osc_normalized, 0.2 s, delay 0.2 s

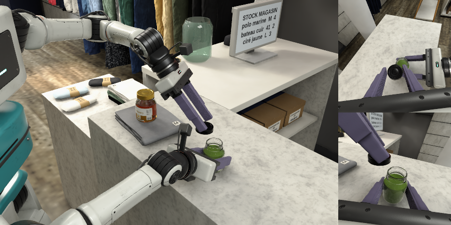R 588 227 29, 49 76 -43, 84 -54 0, 58. L 548 250 128, 59 -15 -79, -26 -97 0, 49. Camera 524 -512 594, -8 86 -50, 100 9 0

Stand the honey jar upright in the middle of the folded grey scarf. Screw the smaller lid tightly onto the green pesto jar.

[-0.002, 0.003, 0.000, 0.000, 0.000, 0.000, 0.25, 0.068, -0.090, -0.019, 0.000, 0.000, 0.000, 0.38]
